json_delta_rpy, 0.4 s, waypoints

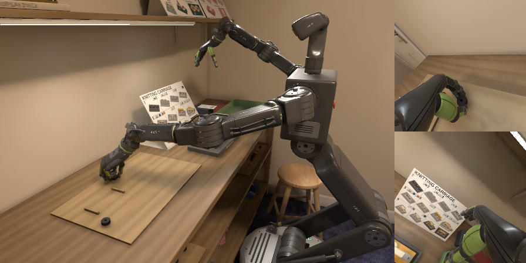R 563 -177 384, 0 0 -100, 100 0 0, 96, tips 15 -12 123, 21 106 124, 4 106 125, -13 107 122, -28 104 102. L 669 469 28, 14 -15 -98, -69 -73 1, 19, tips 15 -29 124, 24 -63 125, 6 -64 126, -9 -40 60, -21 -40 54. Base. Camera -41 1133 574, 42 -83 -37, -89 -45 -1

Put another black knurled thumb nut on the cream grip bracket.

{"right": {"position": {"x": -0.5, "y": 0.2, "z": 0.3}, "thumb": {"thumb_x": -0.1, "thumb_y": 0.0, "thumb_z": 0.0}}, "left": {"position": {"x": -30.9, "y": -75.9, "z": 32.4}, "rotation": {"roll": 0.0, "pitch": -0.4, "yaw": 0.9}, "grip": 0.05, "thumb": {"thumb_x": 1.0, "thumb_y": -14.9, "thumb_z": -4.0}, "index": {"index_x": -1.0, "index_y": 6.8, "index_z": -2.0}, "middle": {"middle_x": -0.4, "middle_y": 7.0, "middle_z": -2.1}, "ring": {"ring_x": 0.0, "ring_y": -1.0, "ring_z": -3.0}, "little": {"little_x": 0.0, "little_y": -1.0, "little_z": -2.0}}, "base": {"forward": 0.0, "left": 0.1, "turn_left": 0.0}}
